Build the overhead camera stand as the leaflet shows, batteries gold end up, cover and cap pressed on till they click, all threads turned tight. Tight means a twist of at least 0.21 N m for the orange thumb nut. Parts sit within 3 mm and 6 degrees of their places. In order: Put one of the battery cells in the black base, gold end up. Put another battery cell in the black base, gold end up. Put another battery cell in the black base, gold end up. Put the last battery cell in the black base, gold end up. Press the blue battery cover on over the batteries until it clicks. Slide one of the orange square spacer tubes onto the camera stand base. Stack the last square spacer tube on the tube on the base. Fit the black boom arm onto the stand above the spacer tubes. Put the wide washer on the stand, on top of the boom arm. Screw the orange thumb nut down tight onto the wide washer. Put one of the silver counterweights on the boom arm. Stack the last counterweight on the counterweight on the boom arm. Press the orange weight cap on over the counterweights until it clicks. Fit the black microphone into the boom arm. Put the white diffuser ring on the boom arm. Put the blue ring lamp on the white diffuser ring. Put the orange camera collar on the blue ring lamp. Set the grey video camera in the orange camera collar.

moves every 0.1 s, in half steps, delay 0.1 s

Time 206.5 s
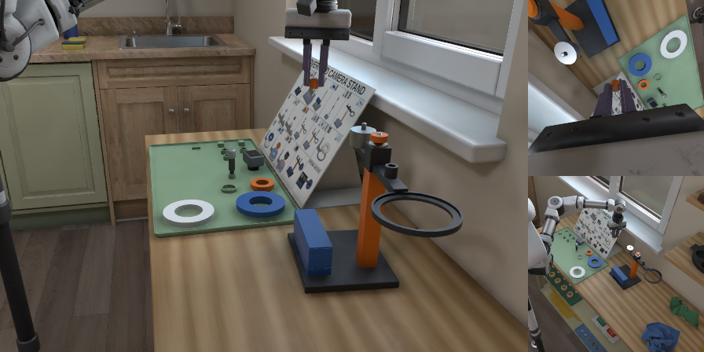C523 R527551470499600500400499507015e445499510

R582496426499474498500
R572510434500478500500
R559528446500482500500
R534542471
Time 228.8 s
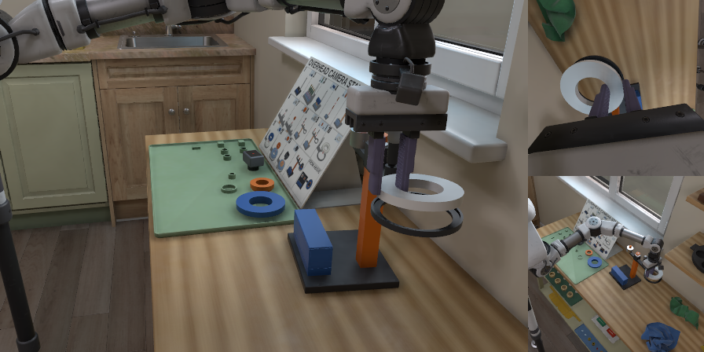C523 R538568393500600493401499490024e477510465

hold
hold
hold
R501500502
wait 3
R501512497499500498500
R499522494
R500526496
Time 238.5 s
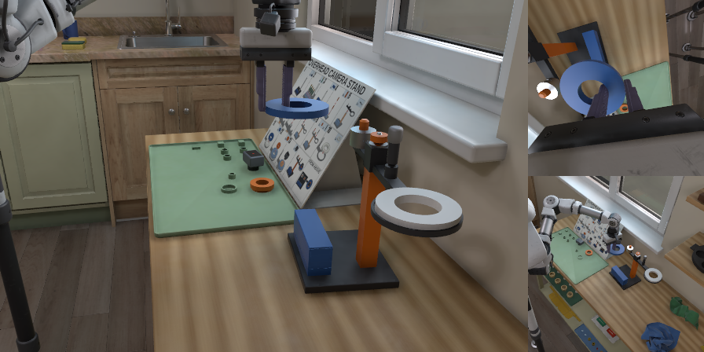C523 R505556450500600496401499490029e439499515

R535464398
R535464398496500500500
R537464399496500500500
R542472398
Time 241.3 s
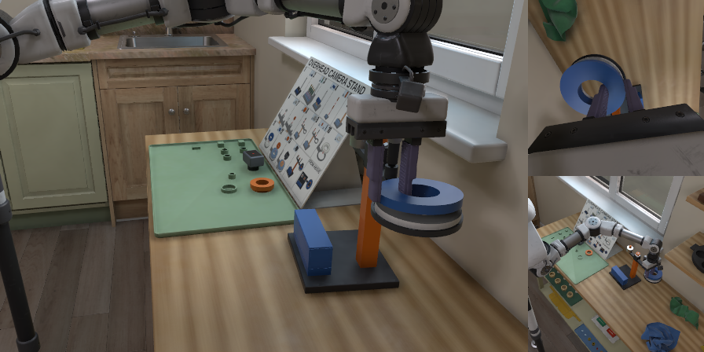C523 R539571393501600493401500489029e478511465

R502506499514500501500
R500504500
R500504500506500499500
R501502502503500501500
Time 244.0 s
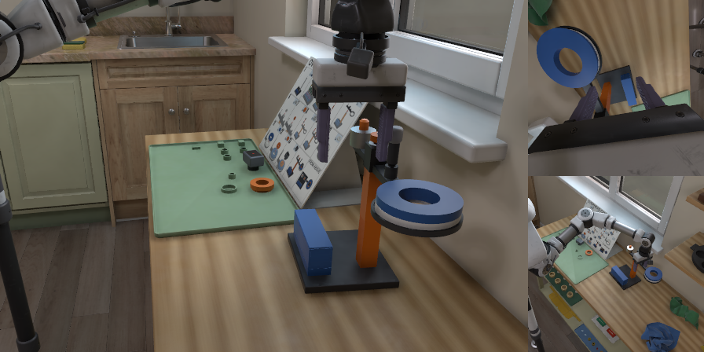C523 R526561411501600500400501499070e467501485

R444504598499514503500
R448508601499514503500e438508591
R453514600499514503500
R458520602501516502500
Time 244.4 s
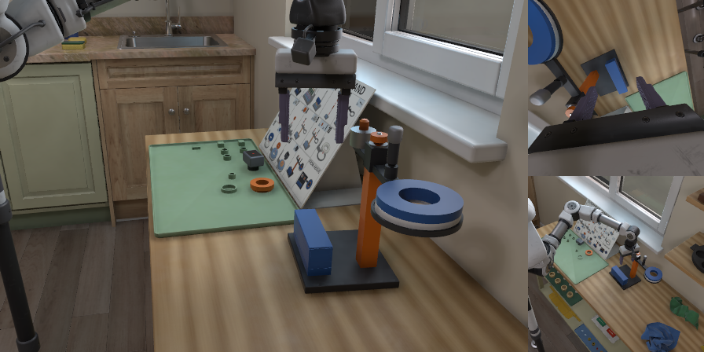C523 R516562428500600500400500508070e458501498

R464524603500516500500
R468528603500514500500
R473534602501514502500
R480538603501514502500
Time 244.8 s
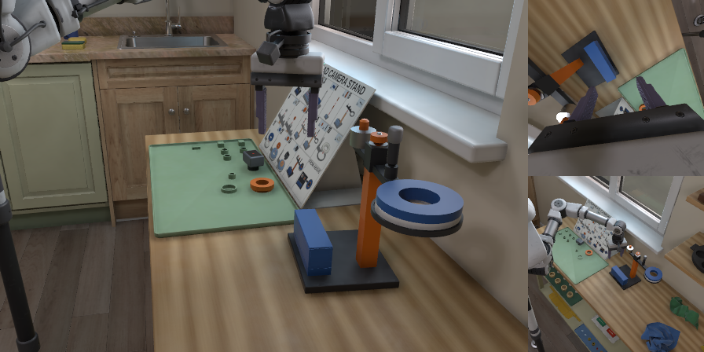C523 R508567449501600499402501519070e444504513

R484542603501514502500
R486544601500514500500e441536542
R489548599500514500500
R492550600500514500500
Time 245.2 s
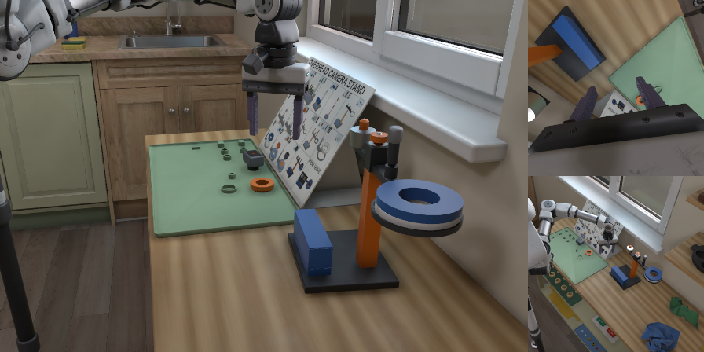C523 R504576472500600500404500530070e428512525

R492548600500514500500
R492548600500512500500
R492548600500512500500
R492550600503514501500
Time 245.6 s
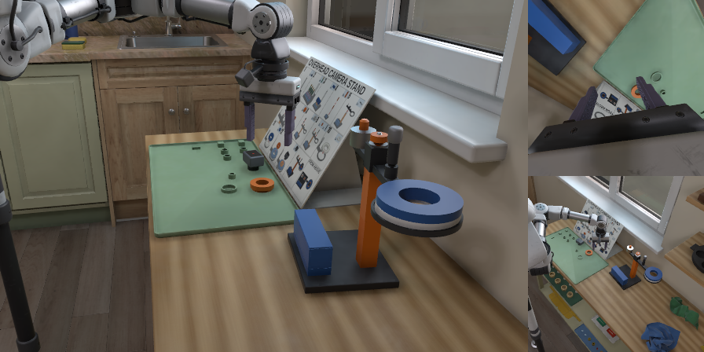C523 R502586492500600499408500538070e419518529

R492550600502514499500
R493554593500512500500
R493564586500510500500
R493574567500510500500
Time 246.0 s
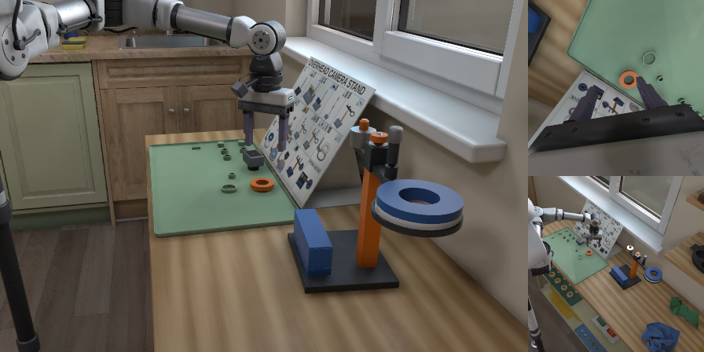C523 R501595510500600499411500546070e414522531

R495582547
R498576527502504499500
R501564513
R500542504
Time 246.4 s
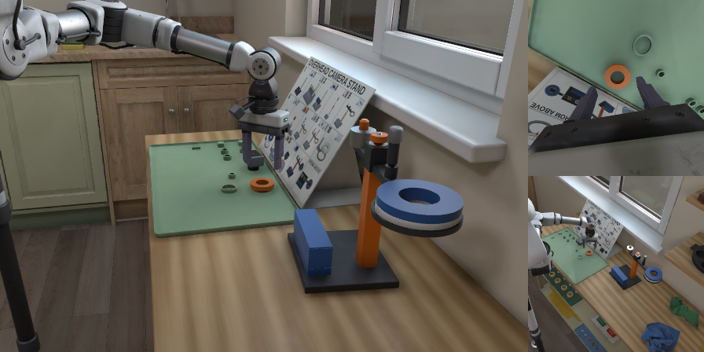C523 R500611521499600499413500550070e412530532

R500520500
hold
hold
hold
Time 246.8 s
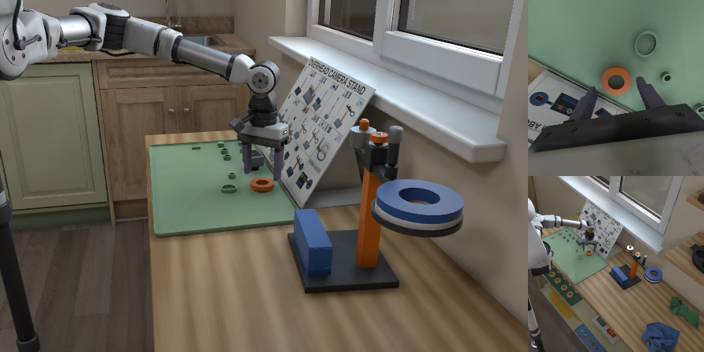C523 R500616521500600500414500550070e413533532

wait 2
R501514502
R502526503
R501532502e503524498
R498526501
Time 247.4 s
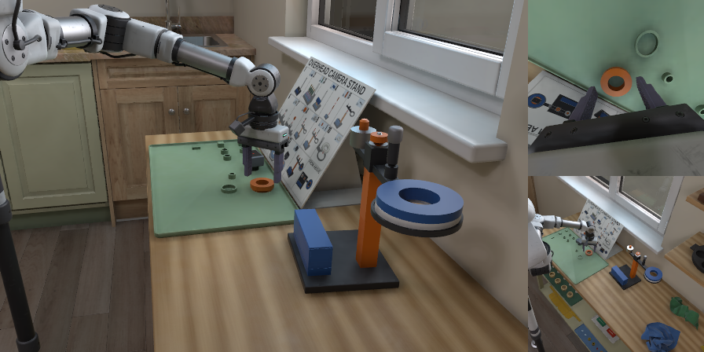C523 R500619521500600500414500550070e414536532

R497516499
hold
hold
R500500500500500500460
R500500500500500500460
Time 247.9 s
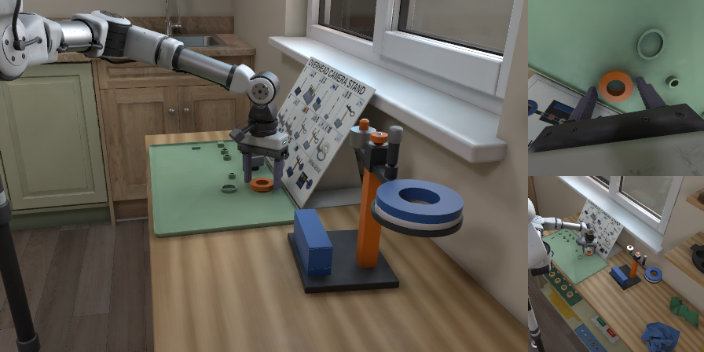C523 R500622521500600500414500550070e414537532

R500500500500500500460
R500500500500500500460
R500500500500500500490
R500500500500500500490
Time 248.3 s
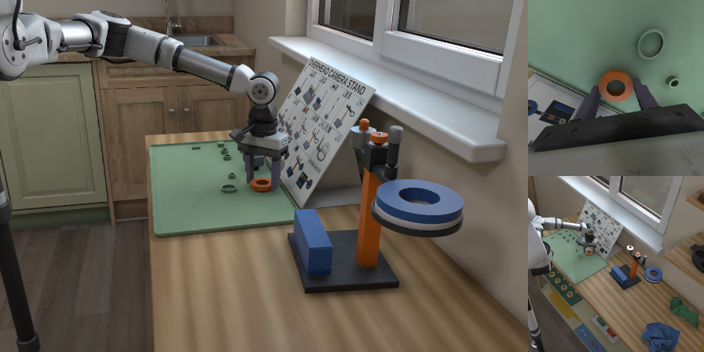C523 R500622521500600500414500550057e414537532

R500496500500500500490
R500480500
R500458500
R500430496
R502410487498498501500
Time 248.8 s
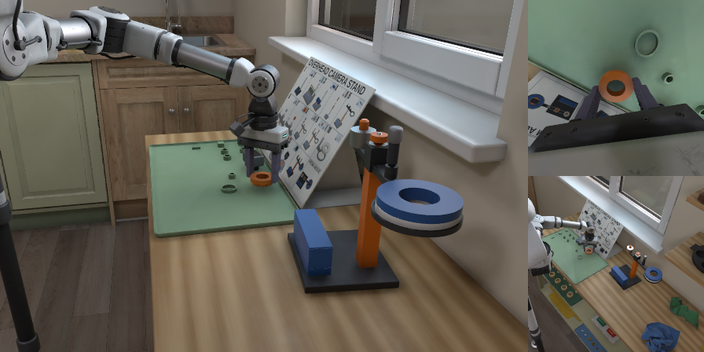C523 R500617521500600500414500550057e413535532

R502400473498496501500
R504402456498494501500
R505412439498492501500
R507424421497490499500
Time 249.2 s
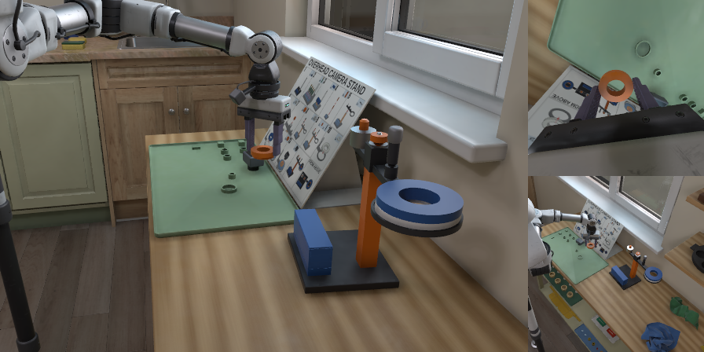C523 R500597515500600499412500548057e412525532

R509440409497490499500
R508450400496488500500
R509458397496486500500e540484485
R508462395496486500500
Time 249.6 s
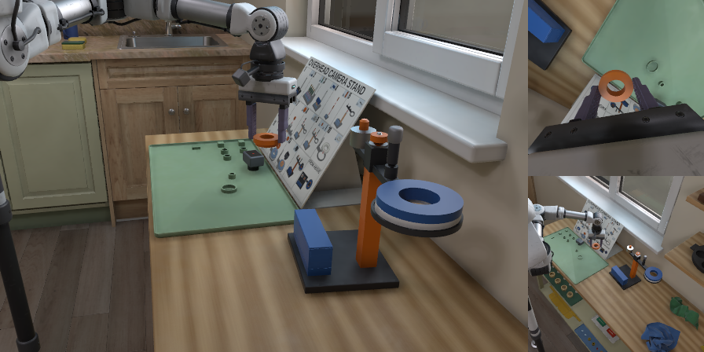C523 R502585496500600497409501540057e416517530

R508464395497488502500
R508464393497488502500
R508462393497486499500
R509462394497486499500
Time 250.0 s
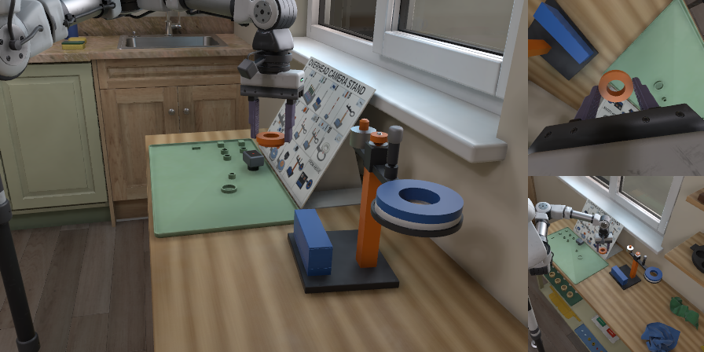C523 R504578475500600495405501532057e426513526

R510462396496486500500
R509464394496486500500
R516464395496486500500
R522464396496486500500
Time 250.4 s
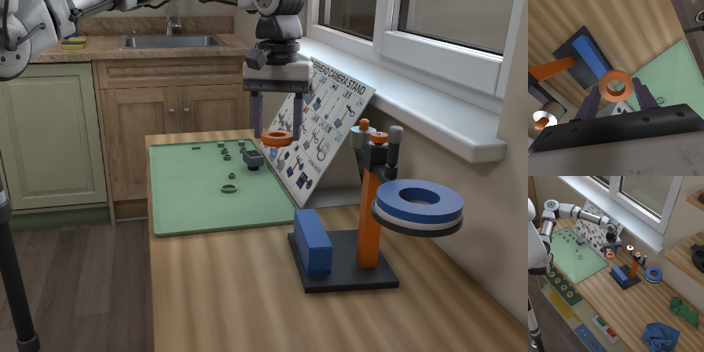C523 R506569451501600493402502521057e440507517

R530468398496486500500e568488443
R538470400496486500500
R549472403497486502500
R556472406496486500500
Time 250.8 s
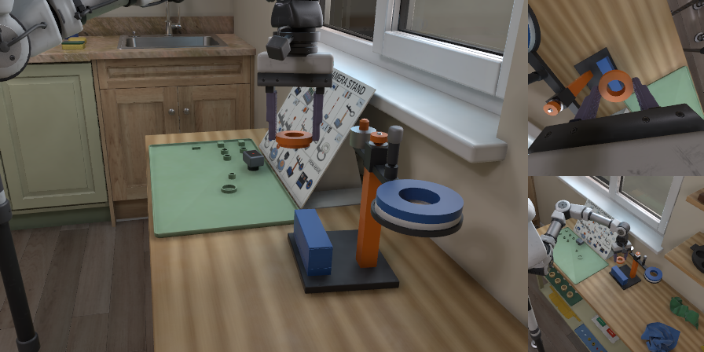C523 R513563433500600491401502512057e450505508

R565476410497486499500
R572478418497486499500
R579482422497486499500
R582482426497486499500
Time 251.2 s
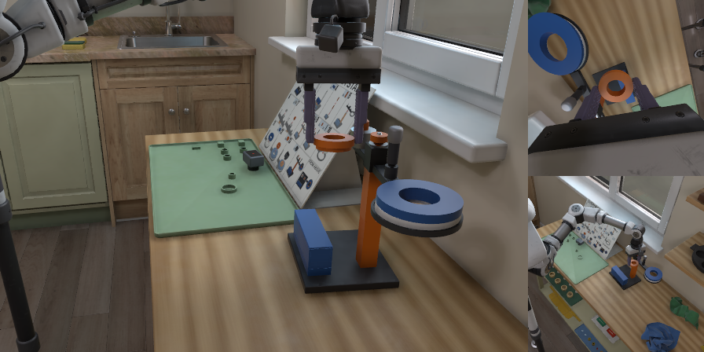C523 R528558413501599488400501501057e467503487

R584484427497486499500
R583486428496488500500
R575500434497488499500
R563516446497490499500
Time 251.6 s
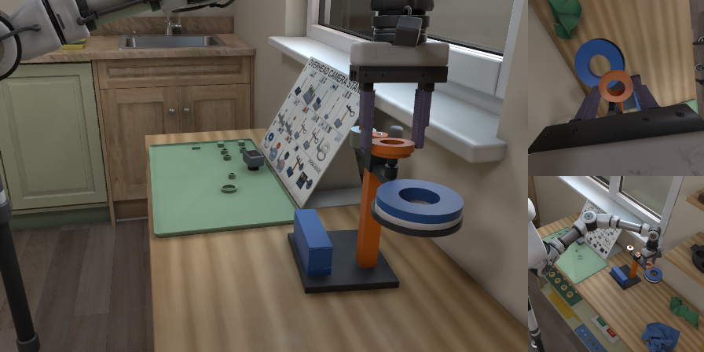C523 R542555400500599486400499493057e474505471

R540532469499494498500
R517540490
R504530502
hold
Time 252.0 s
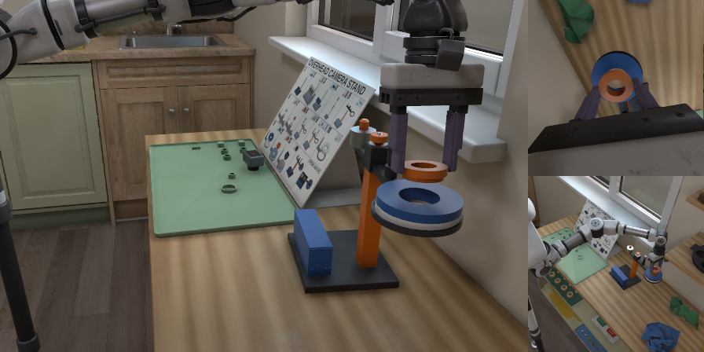C523 R549562394501599486401500489057e478509460

hold
hold
R500512500
R499522498
R499526498
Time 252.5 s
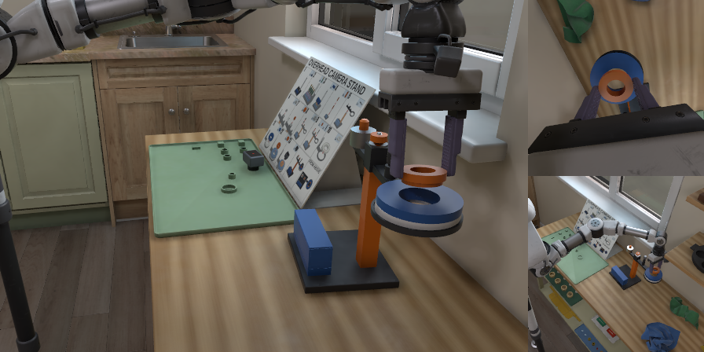C523 R549563394502599486401500490057e478510460

R500518500
R499512503
R500506504
R500504504
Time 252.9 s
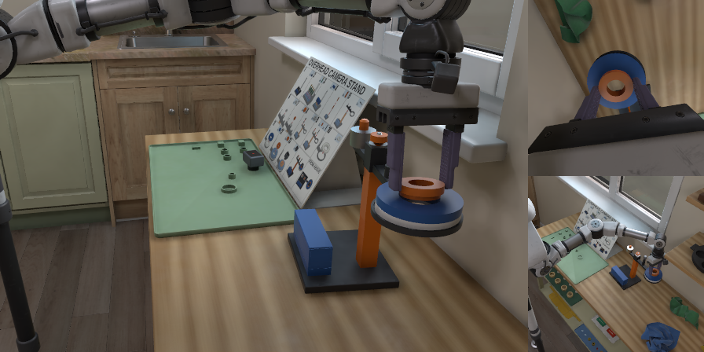C523 R549567394502599486401500490057e479512461

R501504502
R500504500505500501500
R499502498510500501500
R499502498517500501500
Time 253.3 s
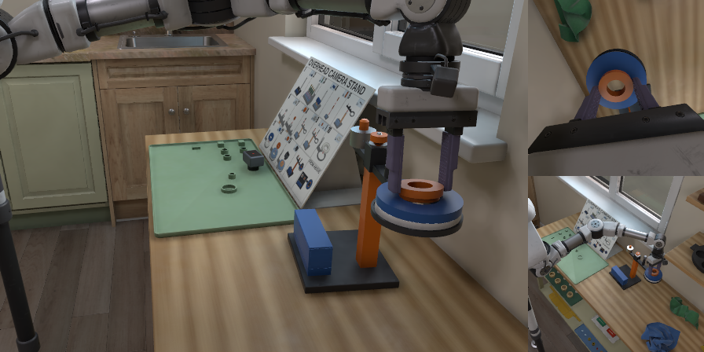C523 R549568395501599487401500489057e479512461

R501504497520500502500
R501506497515500502500
R499504498507500500500
hold
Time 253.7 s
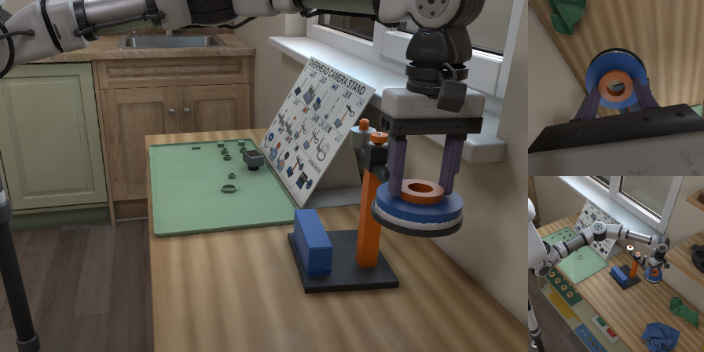C523 R549569394500600498401499489057e480511454

R500502500502500499500
hold
R500502500500500500500
R500502500
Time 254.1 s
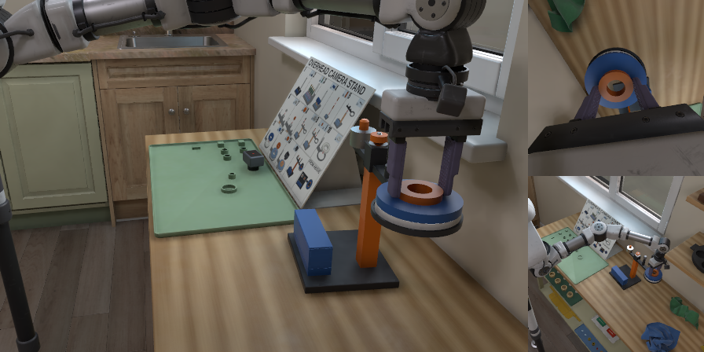C523 R549569394500600500401500489057e480511453

R500502500500500500513
hold
hold
hold
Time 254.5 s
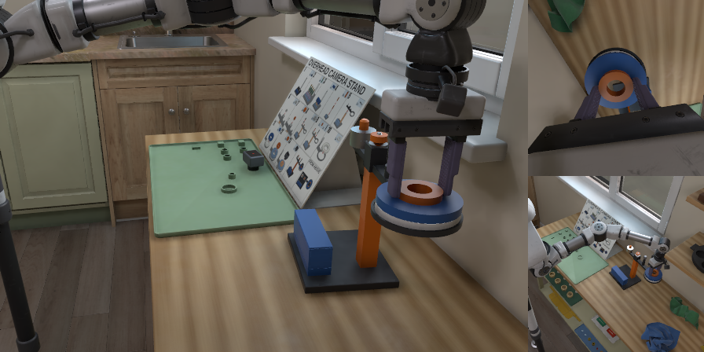C523 R549569394500600500401500489057e480511453

hold
hold
R500488500
R500470500
R497446511
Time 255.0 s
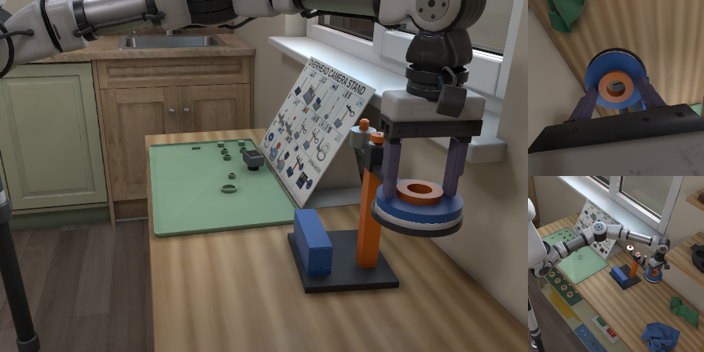C523 R549568394500600500401500489070e480511453

R487428529500498500500
R477428555500496500484
R467440578500496500500
R463458594501496502500
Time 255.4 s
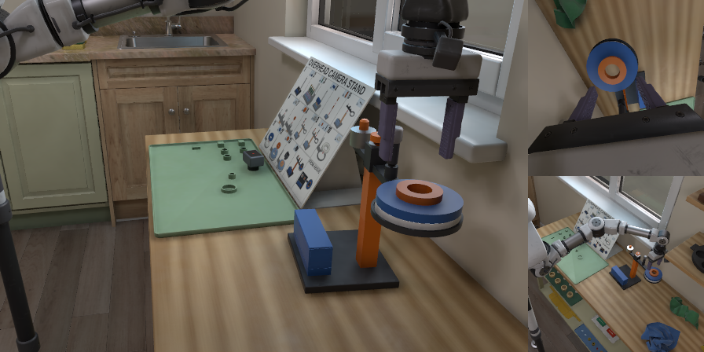C523 R546554402500600500401500488070e476502463

R460470601499494503500
R459478603499494503500e458484597
R460482605500494500500
R460488605500496500500
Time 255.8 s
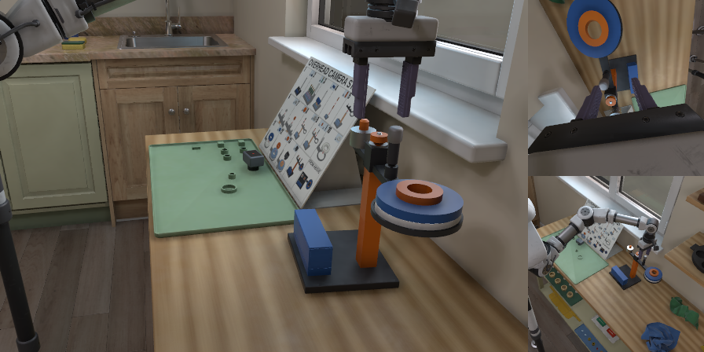C523 R538548422500600499401500484054e467497482

R460496605501494502500
R460502605499494503500
R463508606499494503500
R463514606501496502500
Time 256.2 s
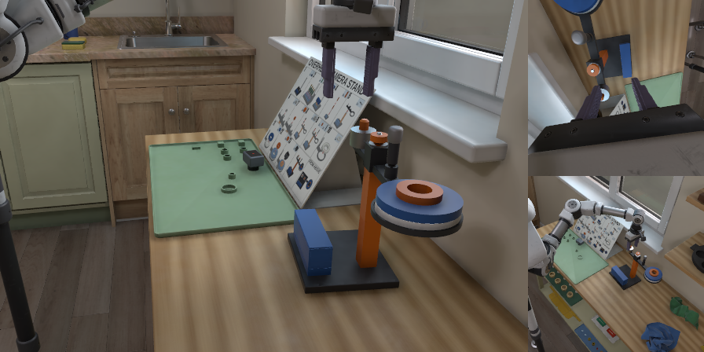C523 R530548443500600499402500480054e455495499

R465520605500496500500
R464526603500494500500
R465532602
R467536601501496502500e443522553
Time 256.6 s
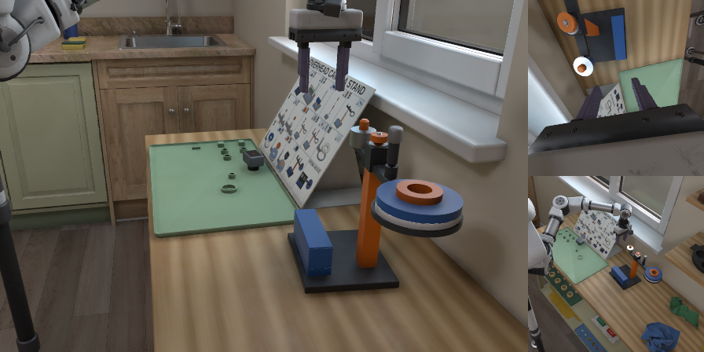C523 R522552464500600499403500477054e442497512

R469542600501494502500e445528549
R468544598501494502500
R468546598500494500500
R470546597
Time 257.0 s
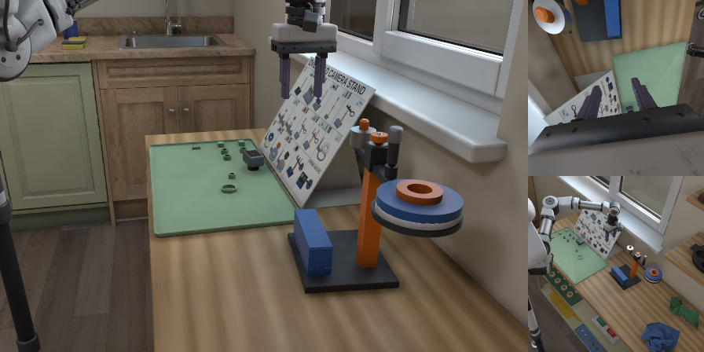C523 R516560484500600500404499473054e431502521

R470546597500494500500
R470546597
R470546597500494500500
R468546598501494502500
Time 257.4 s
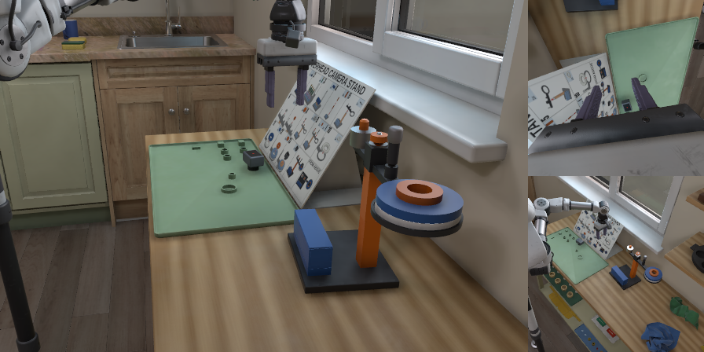C523 R509570504500600499404500470054e420507527

R470546597
R470546597500496500500
R470546597500494500500
R468546598502494499500
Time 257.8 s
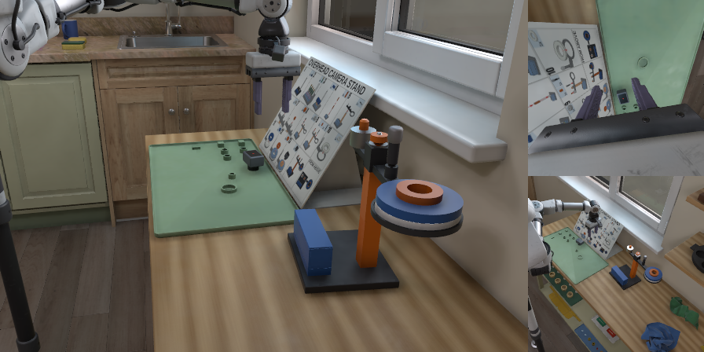C523 R503579524499600499406499467054e412513530

R470548597502496499500
R471554592500496500500
R475564583500496500500e485544509
R479574566e491550508
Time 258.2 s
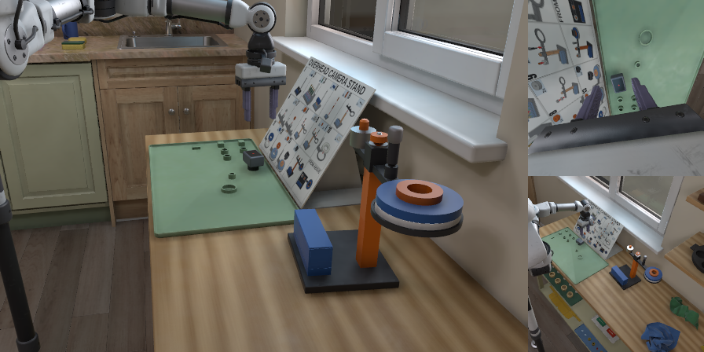C523 R497589543499600499407499464054e408520533

R485582546502498499500
R492578526
R497566511
R500542504500498500500
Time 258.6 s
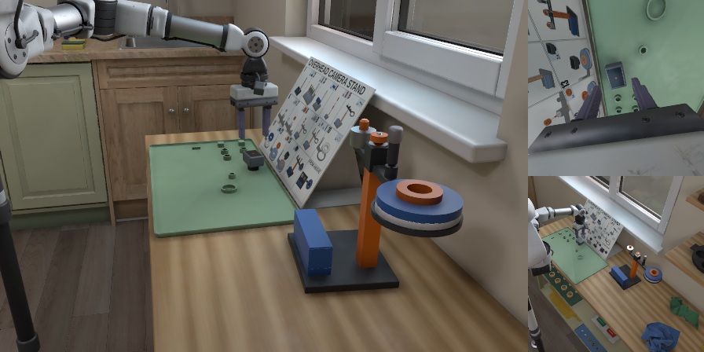C523 R494604551500600499407499463054e407527533

R500520500
hold
hold
hold
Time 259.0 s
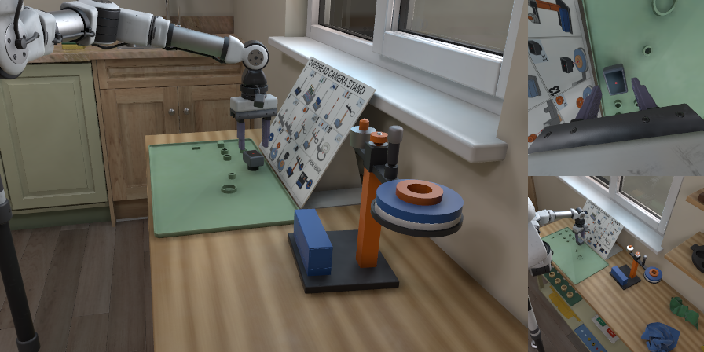C523 R494609552500600499408499462054e408530533

hold
R501512502
R499524503502502499500
R499536503
R499538503
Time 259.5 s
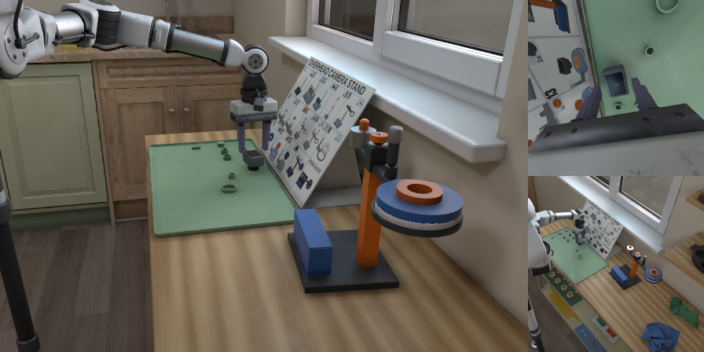C523 R494612552500600500407500462054e408531533

R500534500
R502524499
R500512500
hold
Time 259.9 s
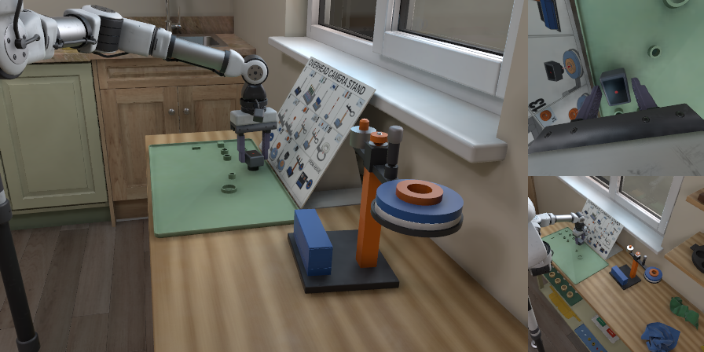C523 R494619552500600500407500463054e409535533

hold
R500500500500500500460
R500500500500500500460
R500500500500500500460
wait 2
